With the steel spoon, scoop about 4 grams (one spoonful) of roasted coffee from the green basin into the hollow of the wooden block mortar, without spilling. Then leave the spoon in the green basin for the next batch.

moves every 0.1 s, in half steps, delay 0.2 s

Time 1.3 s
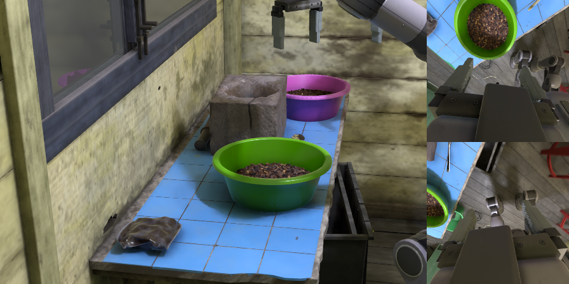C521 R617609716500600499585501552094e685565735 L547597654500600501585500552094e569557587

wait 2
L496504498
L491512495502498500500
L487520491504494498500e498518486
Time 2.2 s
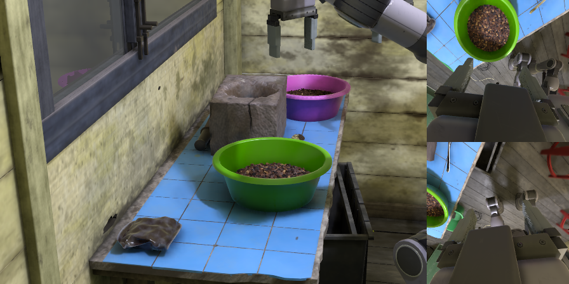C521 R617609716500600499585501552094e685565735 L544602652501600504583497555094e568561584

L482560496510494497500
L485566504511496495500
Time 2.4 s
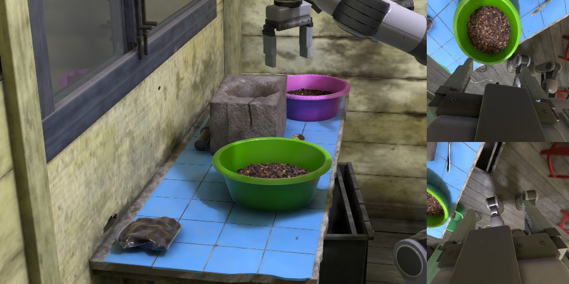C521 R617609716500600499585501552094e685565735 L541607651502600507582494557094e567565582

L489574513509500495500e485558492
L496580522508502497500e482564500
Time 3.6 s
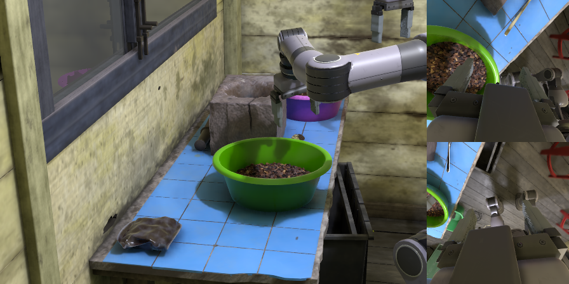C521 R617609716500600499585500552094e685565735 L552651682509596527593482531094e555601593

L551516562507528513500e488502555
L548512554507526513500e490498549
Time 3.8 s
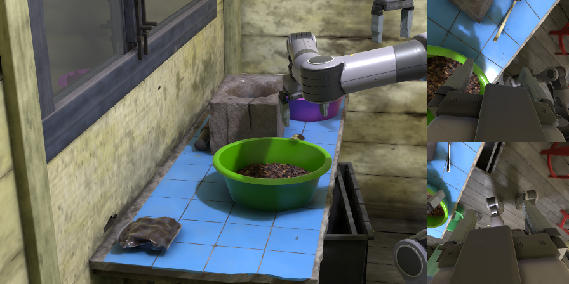C521 R617609716500600499585500552094e685565735 L559654690509595529597485520094e553603600

L543510547507524513500e493496545
L534508536505520511500e495492542
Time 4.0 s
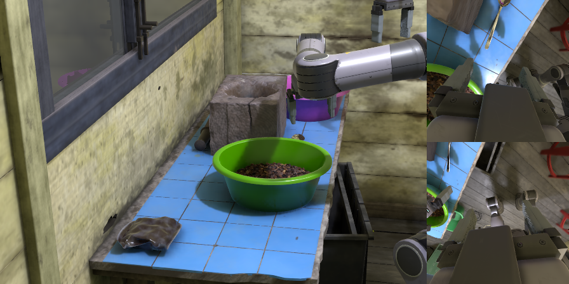C521 R617609716500600499585500552094e685565735 L564655696507595531599489510094e552603606

L529506529503518510500e496488536
L522502523503514508500e497492524
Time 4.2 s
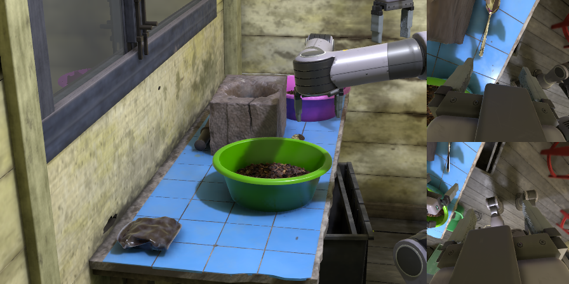C521 R617609716500600499585500552094e685565735 L569656701506594532600494501094e551603611

L516502516503510506500e500496520
L509502509e499494510
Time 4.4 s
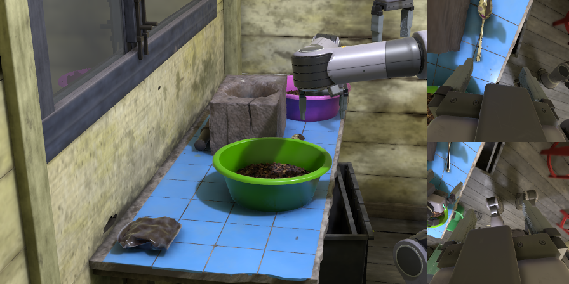C521 R617609716500600499585500552094e685565735 L572657704504594533600498495094e551601615

L504500502500502500500e500496504
Le500500500
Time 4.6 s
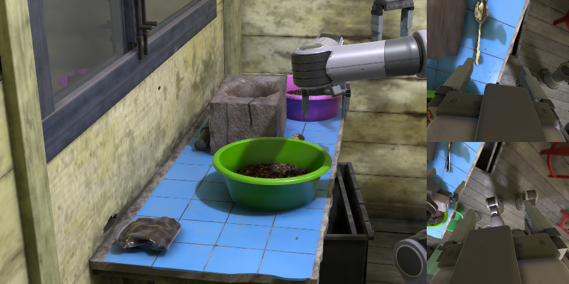C521 R617609716500600499585500552094e685565735 L573657705503594534600500491094e551601617

L500500500
hold
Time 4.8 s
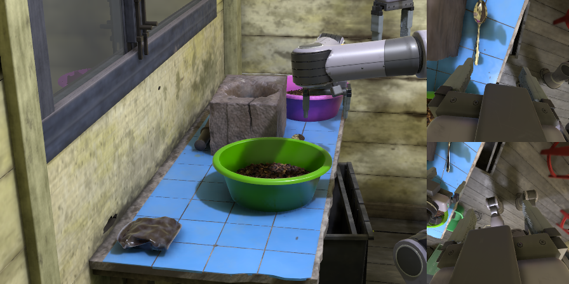C521 R617609716500600499585500552094e685565735 L574657706503594534600500491094e550600618

L500500500500500500492
L494506503
L485514510500500500471
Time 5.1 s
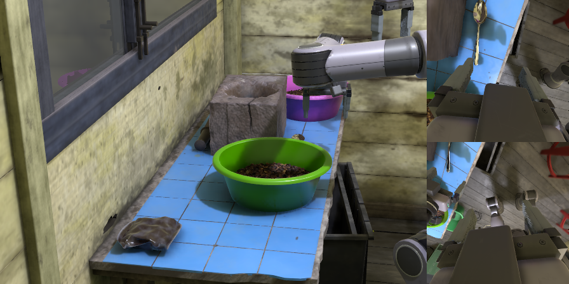C521 R617609716500600499585500552094e685565735 L574657706503594534600500491094e550601618

L472530521
L456544531500498500460
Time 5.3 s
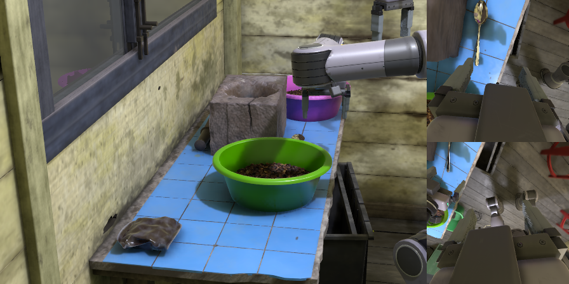C521 R617609716500600499585500552094e685565735 L573658706503594534600500491094e550601618

L450554537500498502479
L450558537502500502488
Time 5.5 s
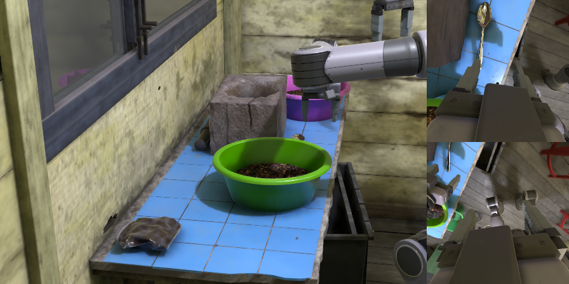C521 R617609716500600499585500552094e685565735 L569662709503594534600500491055e551602620

L461560528
L474558517
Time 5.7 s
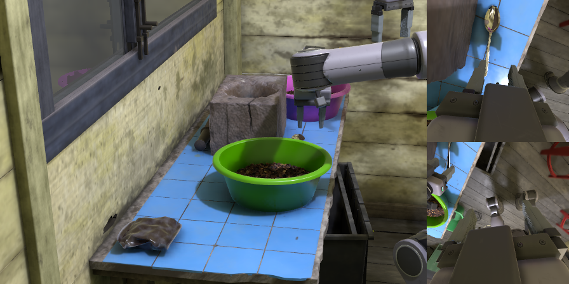C521 R617609716500600499585500552094e685565735 L563668713503594534600500492042e551604623

L487546511
L494530503
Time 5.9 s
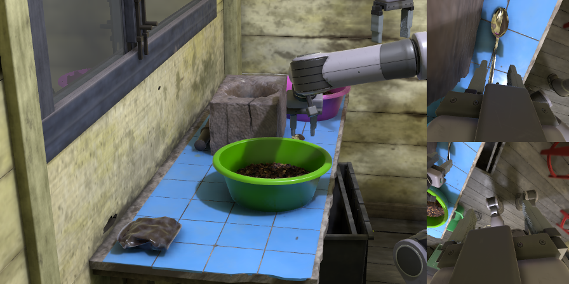C521 R617609716500600499585500552094e685565735 L559675716503594534600500491042e552607626

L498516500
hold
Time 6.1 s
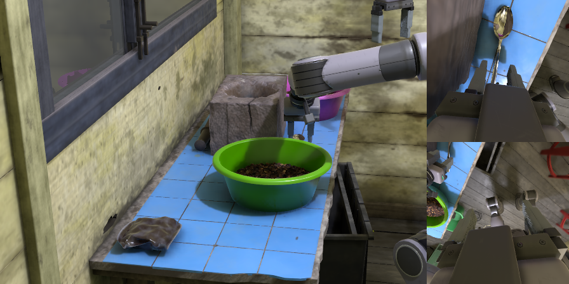C521 R617609716500600499585500552094e685565735 L558679717503594534600500491042e552610628

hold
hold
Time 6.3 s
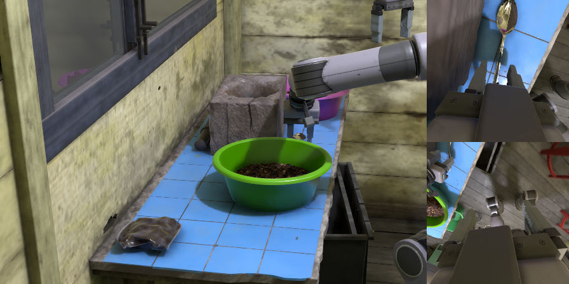C521 R617609716500600499585500552094e685565735 L558681717503594535600500492042e553610628

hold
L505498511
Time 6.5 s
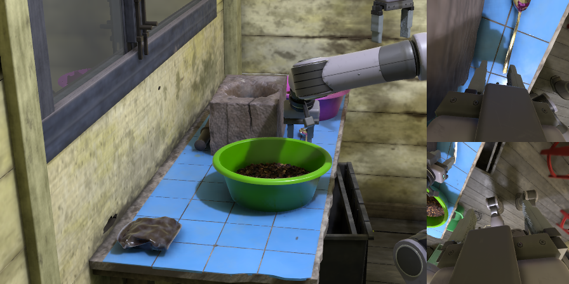C521 R617609716500600499585500552094e685565735 L558681717503594535600500492042e553610628

L511498523
L520498540498500500500
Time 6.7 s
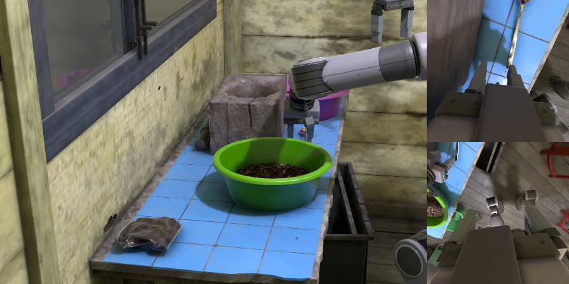C521 R617609716500600499585500552094e685565735 L558681717502594535600500492042e553610628

L525498551
L523498545500502500500e511500545
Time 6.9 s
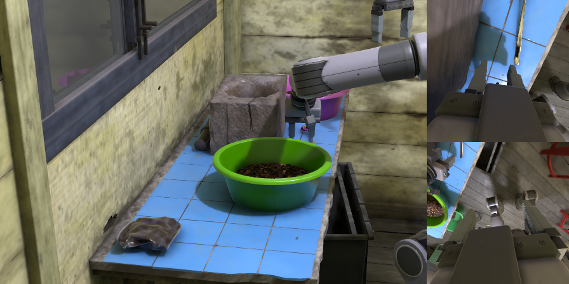C521 R617609716500600499585500552094e685565735 L559681719503594535600500491042e553611631

L517498530
L507500513500500500500
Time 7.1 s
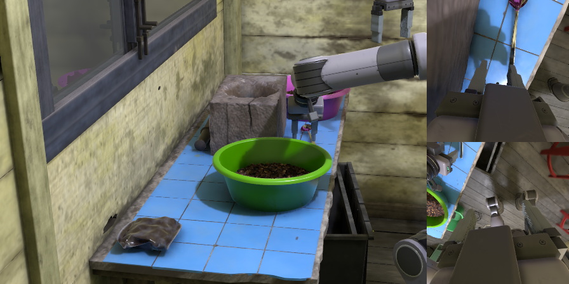C521 R617609716500600499585500552094e685565735 L563680726503594534600500491042e554612637

L502500504
hold
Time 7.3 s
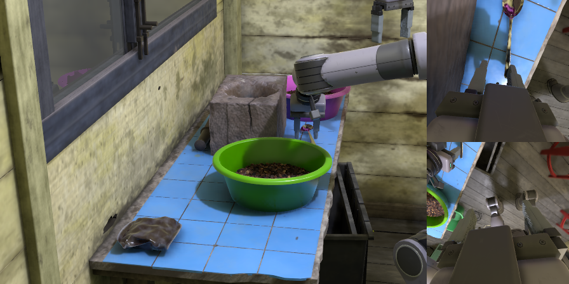C521 R617609716500600499585500552094e685565735 L564680729503594534600500491042e555611640

L500500500
L500500500
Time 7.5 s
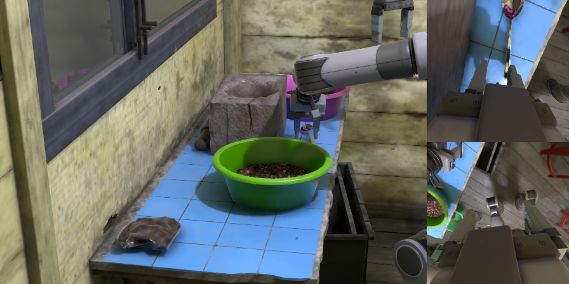C521 R617609716500600499585500552094e685565735 L564680729503594534600500491042e556611641

L505500509500496500500
L512500519500492500500
L519500532500488500500
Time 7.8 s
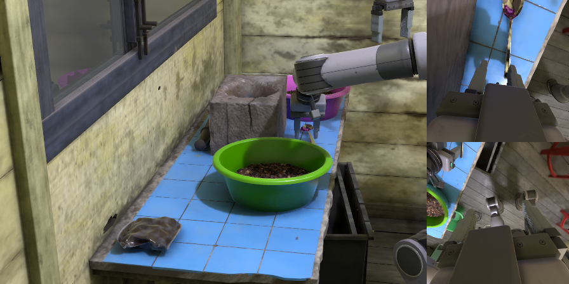C521 R617609716500600499585500552094e685565735 L564680729503594534600500491042e556611641

L522500541502484500500
L520500536502486500500
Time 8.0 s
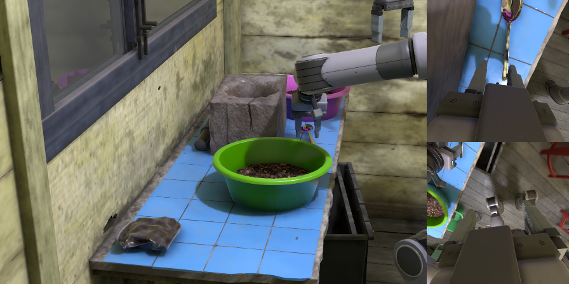C521 R617609716500600499585500552094e685565735 L565680730503594534600500493042e556612643

L513500524500490500500
L507500511
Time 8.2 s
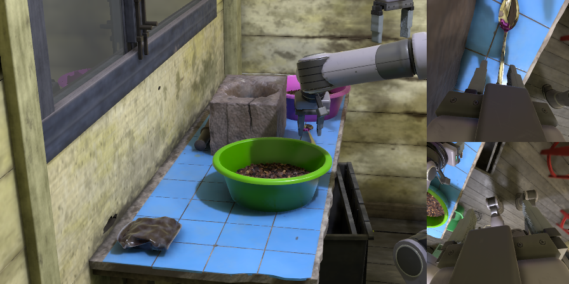C521 R617609716500600499585500552094e685565735 L568680736500594534600500500042e558612647

hold
L500500500
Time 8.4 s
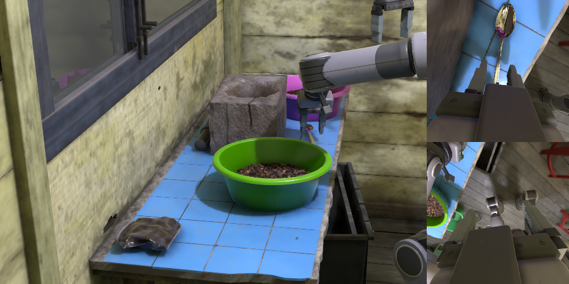C521 R617609716500600499585500552094e685565735 L570680738499594534600500504042e560613650

hold
L500502500500500500495
L500508500
L500518498500500500488
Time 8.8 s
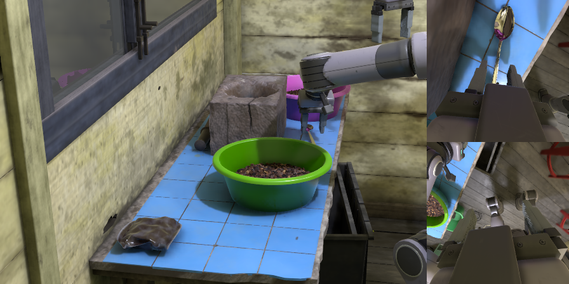C521 R617609716500600499585500552094e685565735 L570680739499594534600500504042e560613650

L500526498
L500528498500502502500
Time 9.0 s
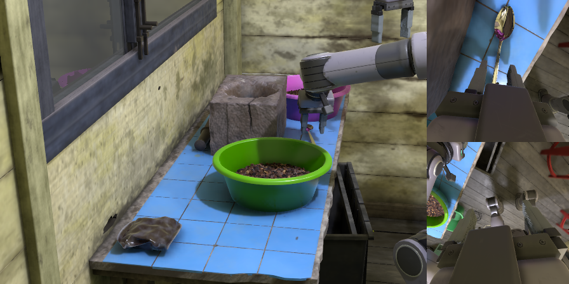C521 R617609716500600499585500552094e685565735 L570681739499594534600500504041e560613650

L500524500
L500516500
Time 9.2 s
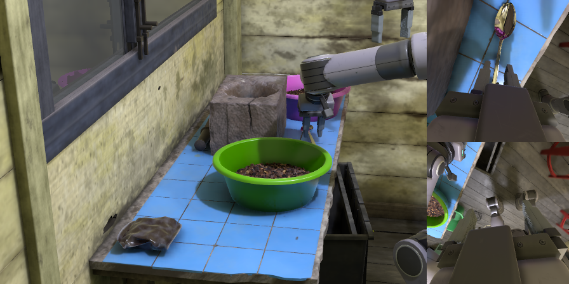C521 R617609716500600499585500552094e685565735 L570684739499594534600500504030e560615651

hold
L500502500500500500497
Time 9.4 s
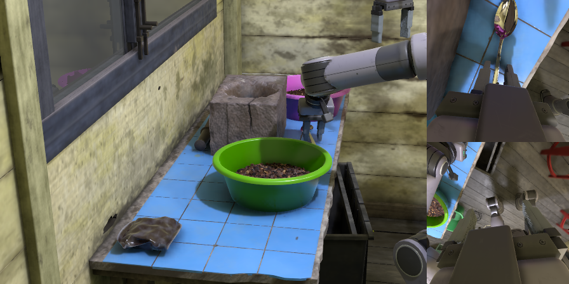C521 R617609716500600499585500552094e685565735 L570686739498594534600501503030e561616651

hold
hold
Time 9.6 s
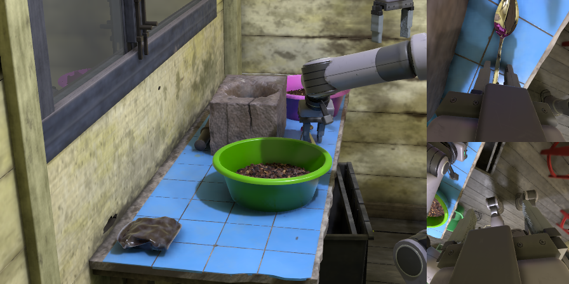C521 R617609716500600499585500552094e685565735 L570687739498594534600500503030e561616651

L500500500500500500470
hold
hold
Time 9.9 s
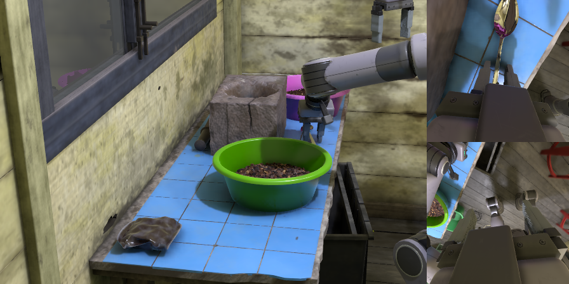C521 R617609716500600499585500552094e685565735 L570687739498594534600500503019e561616651

hold
hold
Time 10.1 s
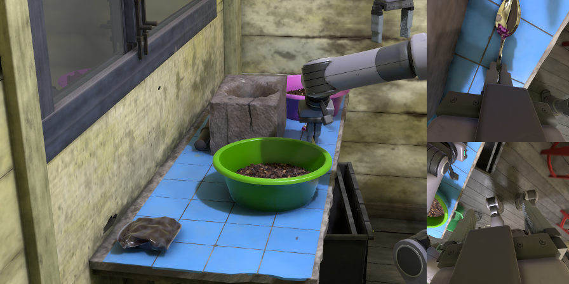C521 R617609716500600499585500552094e685565735 L570687739498594534600500503009e561616651

hold
L499490492
L494480479498504500500
L488464460496510500500e476470463
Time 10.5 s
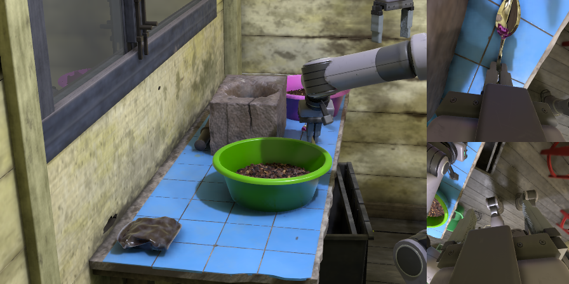C521 R617609716500600499585500552094e685565735 L570687738498594534600500503009e561616651

L484450444496514500500
L482434428494516499500
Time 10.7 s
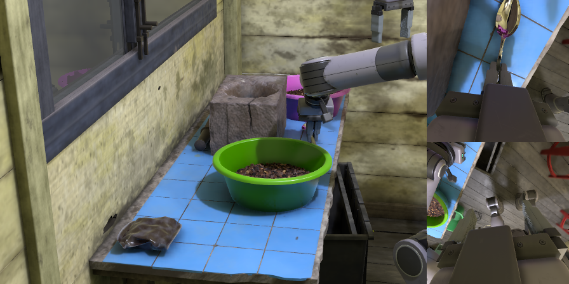C521 R617609716500600499585500552094e685565735 L569684735499594533600501501009e560615649

L477422413492520501500
L476416409490522501500
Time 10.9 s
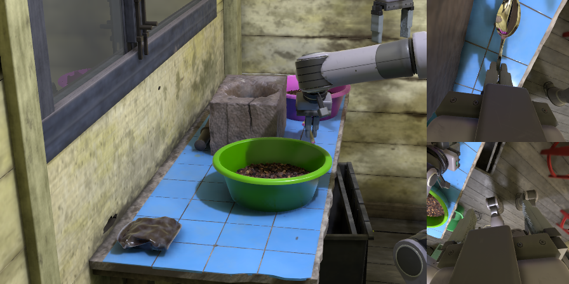C521 R617609716500600499585501552094e685565735 L567678728501595532600501495009e556611643

L476416409490522499500
L474418407490522499500
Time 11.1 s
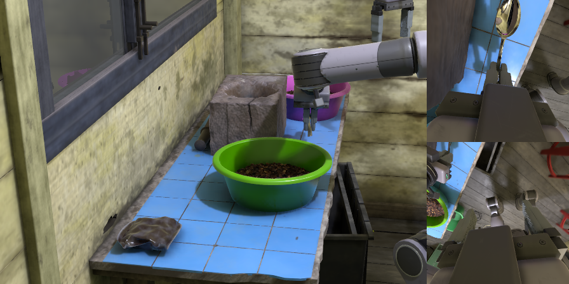C521 R617609716500600499585500552094e685565735 L565669718502596529599502487009e553606634

L474420407490520501500
L470428404490522503500
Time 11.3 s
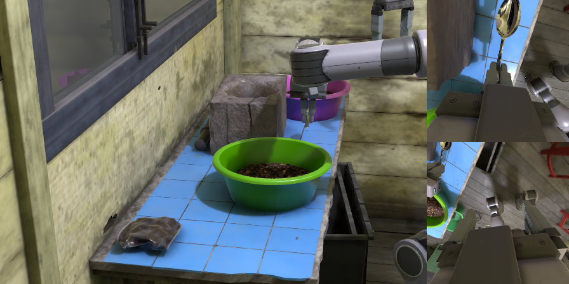C521 R617609716500600499585501552094e685565735 L562660708504597526598501479009e551602625

L467440398488524503500
L460460393483526504500
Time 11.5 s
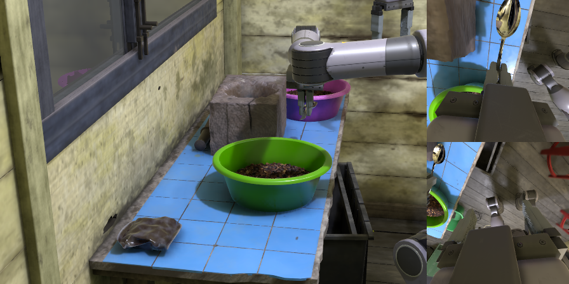C521 R617609716500600499585501552094e685565735 L559651698505597522596501472009e550599616

L452476388479526508500
L442488389477526509500
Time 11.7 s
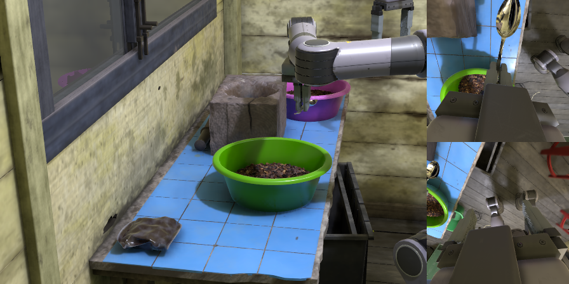C521 R617609716500600499585501552094e685565735 L555646686505598517593501463009e551596607

L432498390475526511500
L423508393472526515500
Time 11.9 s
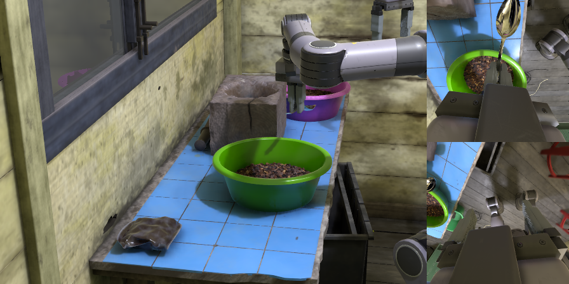C521 R617609716500600499585501552094e685565735 L549644674503600509589501453009e553595600

L419516396474524519500
L418528402474524519500
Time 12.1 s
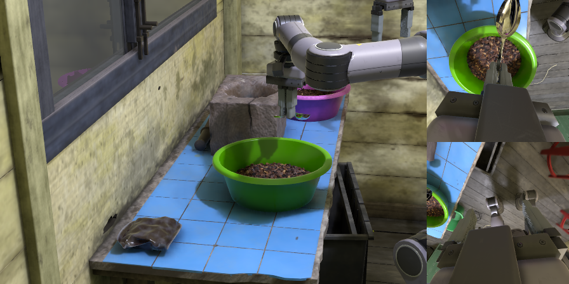C521 R617609716500600499585501552094e685565735 L541644662498600499583501445009e555595594

L422538409474522519500
L430540420478520520500
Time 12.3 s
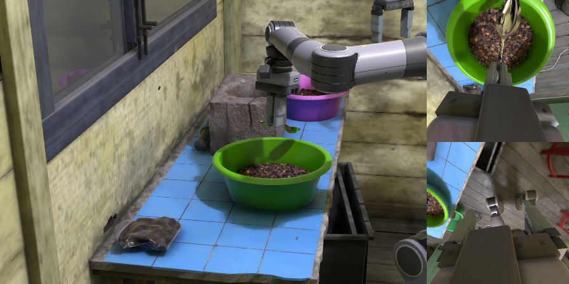C521 R617609716500600499585501552094e685565735 L532646651490599490578501437009e557595589

L445534436482518518500
L463526456487512513500
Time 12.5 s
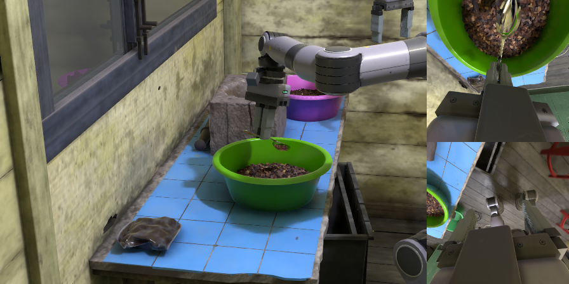C521 R617609716500600499585501552094e685565735 L524651642482597482573500431009e558595585

L477516471491506507500
L487506487
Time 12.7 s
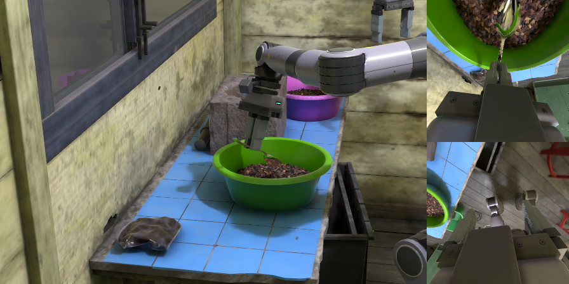C521 R617609716500600499585501552094e685565735 L518654636475594477568500427009e560595583

hold
hold
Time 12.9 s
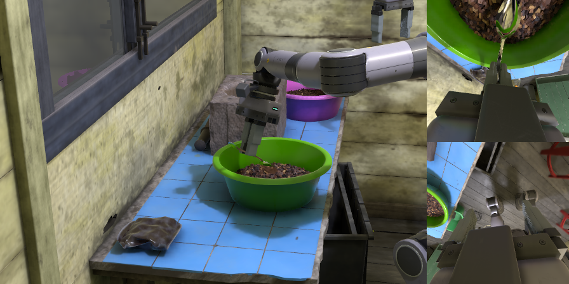C521 R617609716500600499585500552094e685565735 L516656633473593475567500426009e560594582

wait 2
L502508502
L504516504
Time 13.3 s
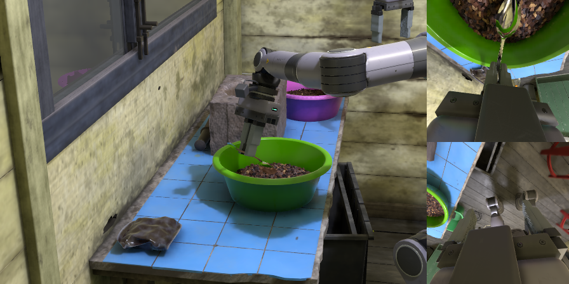C521 R617609716500600499585500552094e685565735 L516656633473593475567500426009e560594582

L505528507500502502500
L507538511
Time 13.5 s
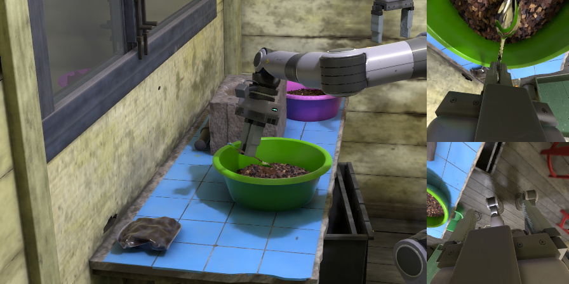C521 R617609716500600499585500552094e685565735 L516656633473593475567500426009e560595582

L511542513
L513538513
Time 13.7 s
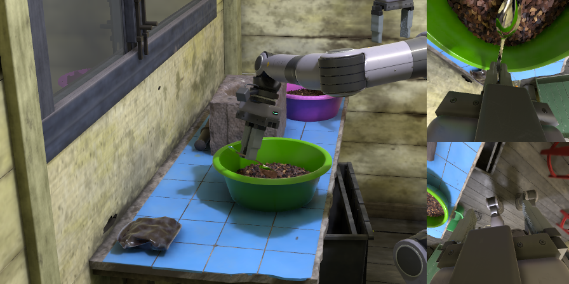C521 R617609716500600499585500552094e685565735 L517659634472593475567500425009e560595582

L518528516
L522516521
